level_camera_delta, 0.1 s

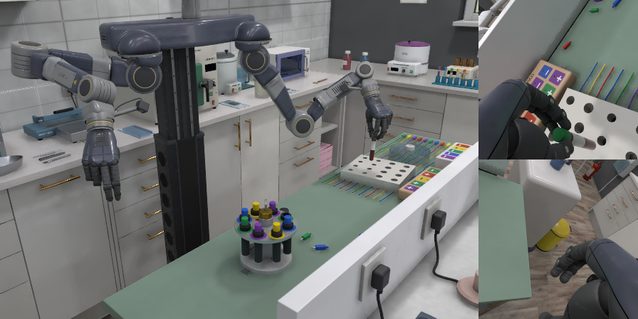R -301 431 895, 0 100 0, 23 0 -97, 45, tips 15 17 124, 24 77 125, 7 77 126, -10 40 66, -21 39 60. L 479 515 1477, 1 100 1, -32 0 95, 10, tips 15 -33 124, 24 -57 125, 6 -59 125, -10 -40 61, -21 -40 55. Base. Camera 677, -1 38 93, 100 2 0

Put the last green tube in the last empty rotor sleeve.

R500500500500500500501t500500500i500500500m500500500r500500500l500500500 L468493457499510501490t501490497i498506498m500505498r500500498l500500498 B500500500
